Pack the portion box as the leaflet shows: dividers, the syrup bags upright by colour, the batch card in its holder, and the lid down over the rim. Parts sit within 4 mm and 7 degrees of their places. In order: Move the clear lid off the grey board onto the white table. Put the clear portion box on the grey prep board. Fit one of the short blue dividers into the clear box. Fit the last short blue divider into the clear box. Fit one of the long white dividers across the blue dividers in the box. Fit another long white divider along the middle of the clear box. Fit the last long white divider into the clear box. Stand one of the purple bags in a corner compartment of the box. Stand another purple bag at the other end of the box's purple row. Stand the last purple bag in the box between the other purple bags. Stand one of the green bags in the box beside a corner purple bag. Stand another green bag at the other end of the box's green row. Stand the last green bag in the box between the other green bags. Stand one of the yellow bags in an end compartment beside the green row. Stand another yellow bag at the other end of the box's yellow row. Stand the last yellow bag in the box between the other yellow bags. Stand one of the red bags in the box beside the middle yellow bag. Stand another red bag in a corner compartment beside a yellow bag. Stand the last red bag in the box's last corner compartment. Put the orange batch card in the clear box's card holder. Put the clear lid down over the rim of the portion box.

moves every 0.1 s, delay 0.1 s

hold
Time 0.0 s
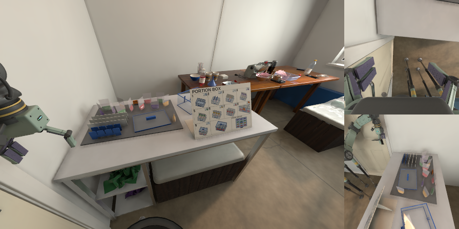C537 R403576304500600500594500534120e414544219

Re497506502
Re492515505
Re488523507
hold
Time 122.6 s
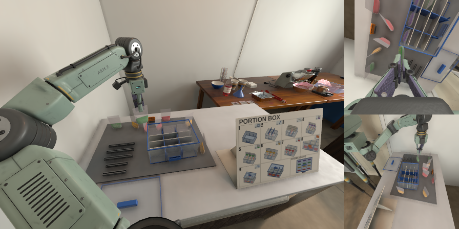C537 R463575362499600500543501410002e423542286

R530503484500517500500e501501502
R524507487500514500500
R515511492499508499500
R508513496
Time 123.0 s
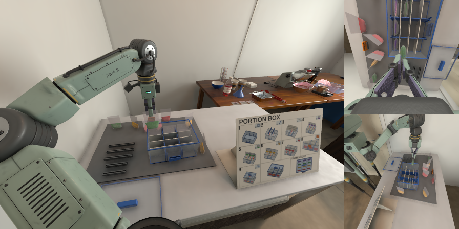C537 R476576355499600501521501402002e423542287

R502509499
hold
R500500500
hold
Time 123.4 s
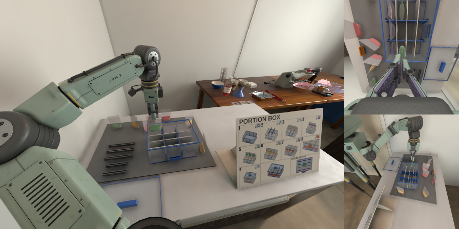C537 R478580354500600500518500402002e422544287

hold
R499508500500500501500
R499517501499500502500
R500530501499500502500e496509501
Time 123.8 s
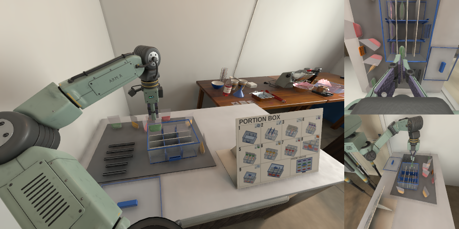C537 R478581354499600500518500402002e422544288

R500540501e493514500
R500544500e491518499
R500542500e492519500
R500534500
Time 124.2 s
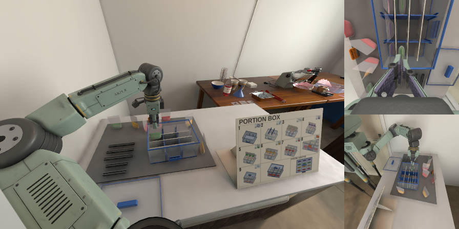C537 R478596354497600499518499402002e420550288

R500522500
R500515500
R500511500
R500506500
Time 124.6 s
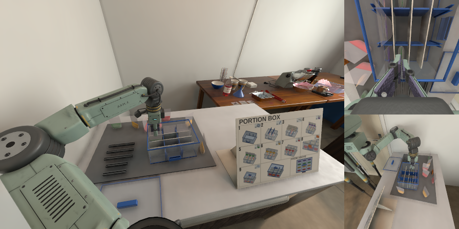C537 R478608354497600499518499402002e418556289

R500502500500500500503
hold
hold
hold
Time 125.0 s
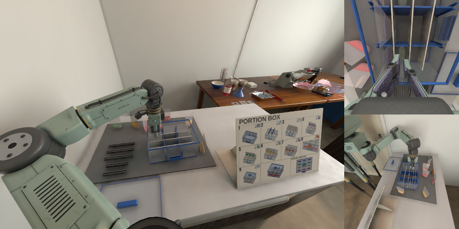C537 R478609354497600499518500402008e418557289

R500498500
R500491500
R500481500e502489497
R498467500e504483497
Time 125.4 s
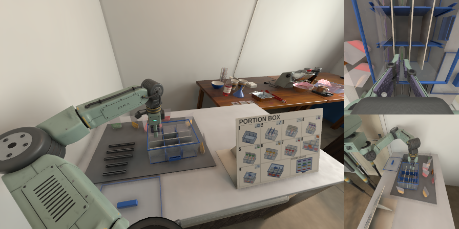C537 R478608354497600499518499402008e418556289

R494459502500499500512e505482497
R479470511e501490495
R463487520500499499500e497500495
R454498524e495506496
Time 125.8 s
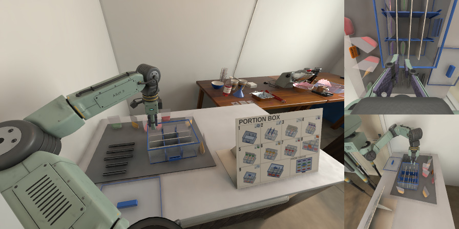C537 R474594356498600499519500402016e420550288

R453500524500499500500e497507499
R453500524e498507500
R453501524501499500500e500505503
R452501525e502504507
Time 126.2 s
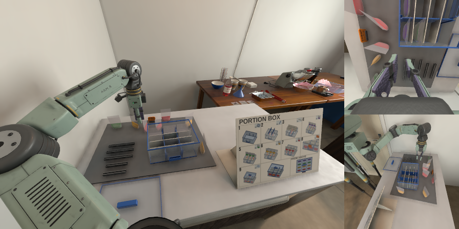C537 R454593366499600499520499402020e418552287

R452501525501499500500e504503510
R452500526
R452501525501498501500
R452501525
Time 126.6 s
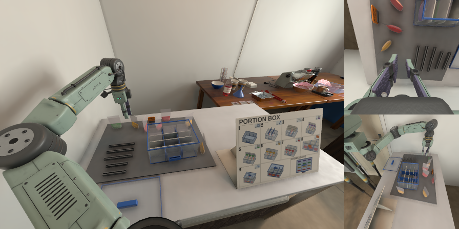C537 R434593377500600499521499402020e420554291

R453502525501499501500
R454505525501499500500
R460510522
R474515514
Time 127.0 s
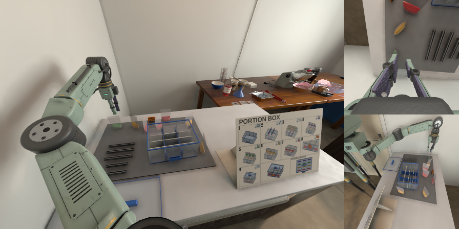C537 R414594387501600500523499403020e427557301

R488518507
R495513503
hold
hold
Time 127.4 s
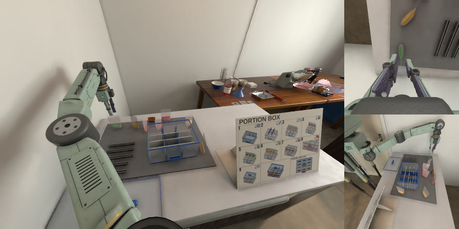C537 R407600391501600500523500403020e431560307

hold
R500510501e497501497
R501520501
R500525501500501501500
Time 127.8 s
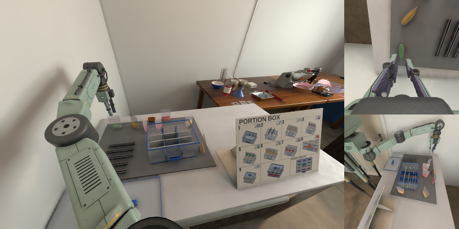C537 R407601391500600500524500403020e430560306

R500524501
R500514500
hold
R500500500
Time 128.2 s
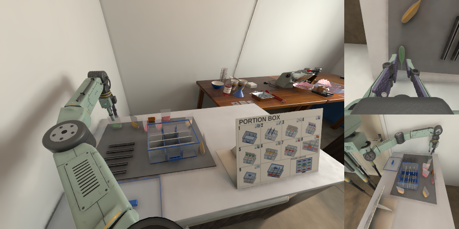C537 R407610391499600500523500403020e427565304

R500500500500500500486
hold
hold
hold
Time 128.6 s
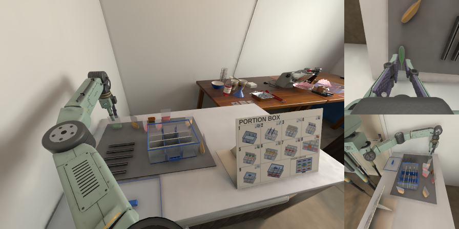C537 R407611391499600500523500403016e427565304

hold
hold
hold
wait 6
R500492500
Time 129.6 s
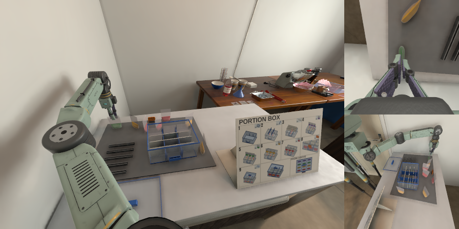C537 R407610391499600500523500403002e427565304

R500483500
R500469500500501500500
R501459500
R504450499
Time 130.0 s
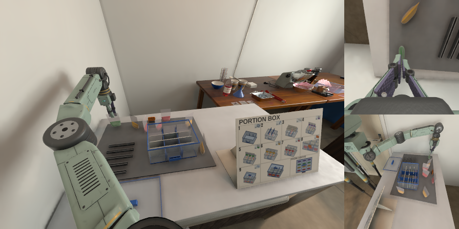C537 R407604391499600500522500402002e429561306

R509449497
R522456492500501500500e506475495
R535469487e490480480
R545484482e479489474
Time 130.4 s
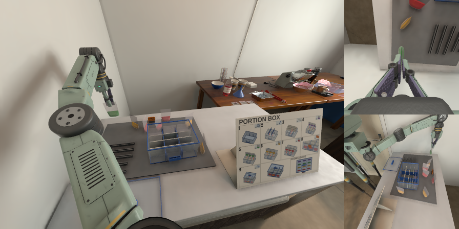C537 R412583390500600501521501402002e435551307

R551494480e479494475
R553500480499501499500e484497479
R552501480e489498485
R553500480e493498489
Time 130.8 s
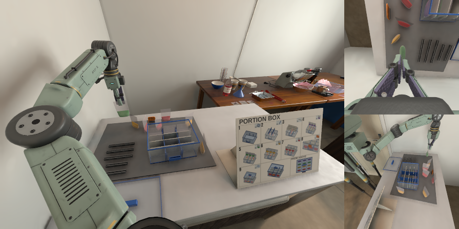C537 R432579382499600501520501402002e427547297

R553500480e496497493
R553501480499501499500e499497496
R553501480e501496499
R553501481e503496501
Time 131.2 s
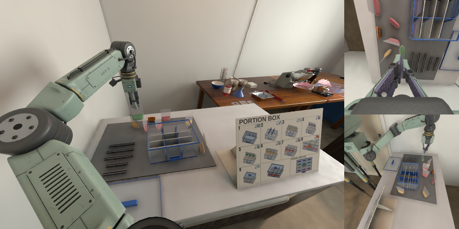C537 R454578374499600500519501402002e425546293

R554500481e505495503
R554500480e508495506
R552500480500501499500e510494508
R549501482e511494509
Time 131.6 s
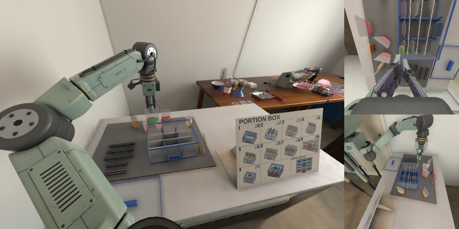C537 R476578365499600500519500402002e428543294

R544501484e511494510
R532502488499500499500e509496508
R520503492
R510503496
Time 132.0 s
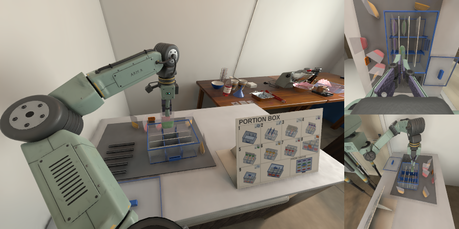C537 R494579359499600500518500402001e432541298

hold
hold
hold
hold
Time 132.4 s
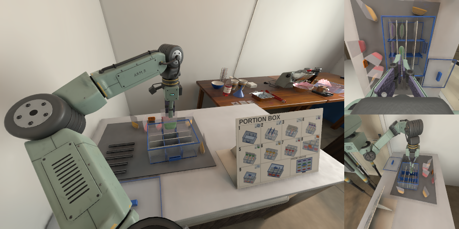C537 R497579358500600500518500402001e433541298

R500508500
R500517501
R500530501e494512502
R500540500e492516502
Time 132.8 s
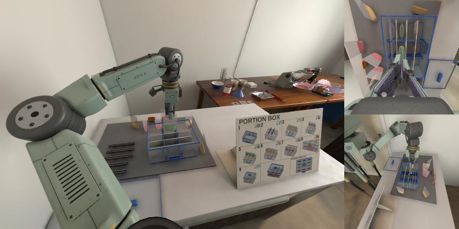C537 R497583358500600500518500402001e432542299

R500545499e492518502
R500543500e493519503
R500534500e495515503
R500524500e496512502
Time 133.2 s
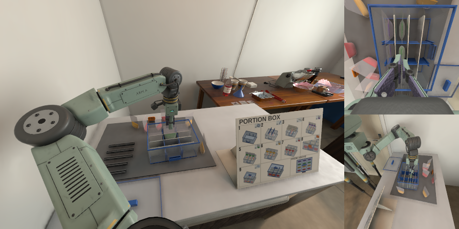C537 R497600358500600500518500402001e429549300

R500515500e498507501
R500511500e498505500
R500505500
R500502500500500500503
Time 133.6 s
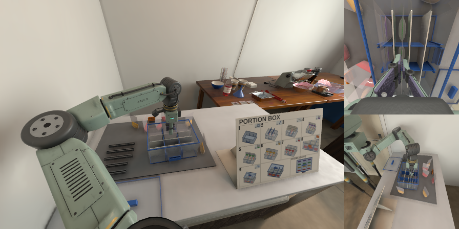C537 R497608358500600500518500402001e428553300

hold
hold
hold
hold
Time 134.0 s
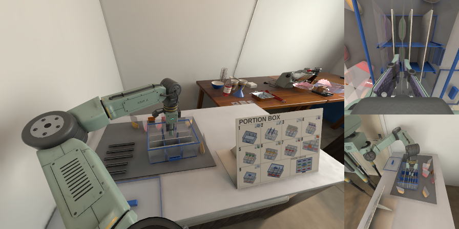C537 R497609358500600500518500402008e428554301

hold
R500498500
R500489500
R500478500
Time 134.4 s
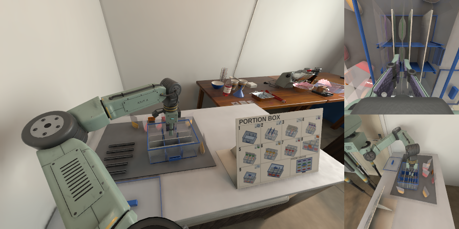C537 R497609358500600500518500402008e428553301

R504465502500496500500e509482500
R512460506500492500512e516477505
R528473514500489500500e527481517
R542489523500488500500e537489529
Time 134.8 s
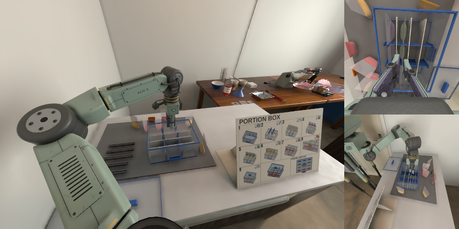C537 R499596359500600500524500403009e431547301

R545500532500487500500e543496534
R542501539500486500500e546499533
R532501545500487500500e545502529
R526501551501487500500e546506527
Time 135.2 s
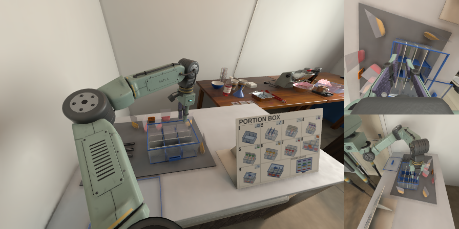C537 R516593371500600499541499409020e448544314

R519504553501486500500e545510524
R516509549501487500500e543512520
R510515534502492500500
R505520517502497500500
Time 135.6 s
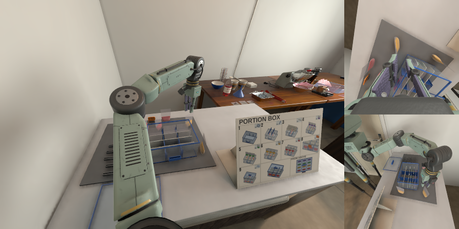C537 R526594392500600498558498419020e469548325

R500515506
hold
hold
hold
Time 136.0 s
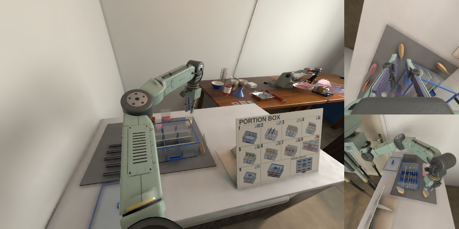C537 R527600397500600499560499420020e471551327

R500510501
R501520501
R501526501
R500523501501501500500
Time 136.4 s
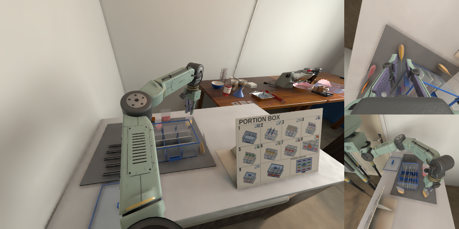C537 R527604397500600500560499420020e471553327

R500514500
R500504500
hold
R500500500500500500486
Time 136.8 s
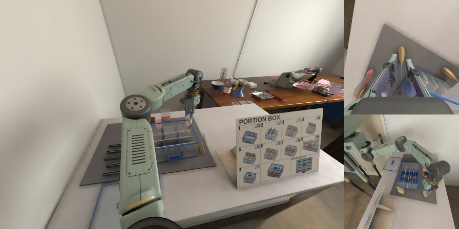C537 R528610397500600500560500420020e469556328

hold
hold
hold
hold
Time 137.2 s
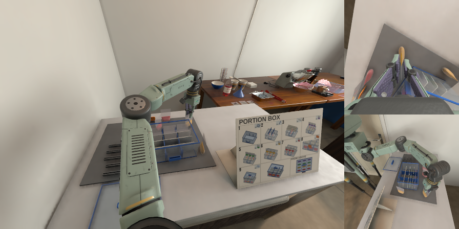C537 R527610397500600500560500420005e469556328

hold
hold
hold
R500492500e503493499
R500482500500501500500e505488498
